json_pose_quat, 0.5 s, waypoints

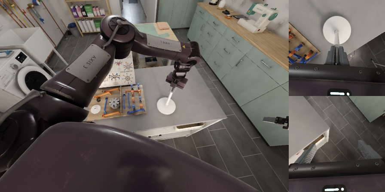R 430 -467 1224, 51 -23 -83, -12 -97 20, 110. L 540 -10 1092, 0 0 -100, -23 -97 0, 10. Base. Head 22 57. Camera 120 23 1610, 50 20 -84, 37 -93 0
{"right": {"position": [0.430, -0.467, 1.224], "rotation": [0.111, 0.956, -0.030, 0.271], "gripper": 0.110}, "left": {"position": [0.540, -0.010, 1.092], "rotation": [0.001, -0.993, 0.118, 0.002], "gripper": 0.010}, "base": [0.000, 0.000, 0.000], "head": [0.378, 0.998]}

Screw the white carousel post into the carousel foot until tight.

{"right": {"position": [0.431, -0.467, 1.224], "rotation": [0.112, 0.956, -0.030, 0.271]}, "left": {"position": [0.541, -0.008, 1.092], "rotation": [0.001, -0.793, 0.610, 0.002], "gripper": 0.000}, "head": [0.381, 0.999]}
